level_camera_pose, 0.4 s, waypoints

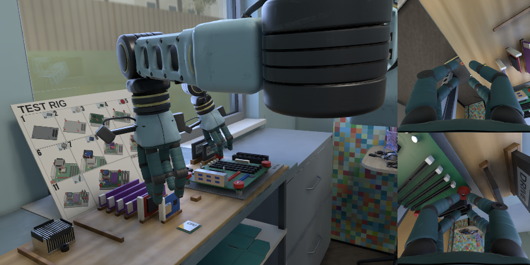R 61 272 979, 34 93 14, -39 0 92, 10, tips 18 -14 131, 19 12 131, -19 14 131, -19 -13 131. L -68 208 511, 7 100 2, -40 1 92, 18, tips 18 17 131, 19 -17 131, -19 -17 131, -19 17 131. Base. Camera 342, -1 22 98, 100 5 0
R515568495534593514461500592010t500500500i500500500m500500500r500500500 L483552378507600502460501592018t500500500i500500500m500500500r500500500 B500500500

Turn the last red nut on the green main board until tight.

R515569491530593477561500579011t500501499i500502501 Li500499501
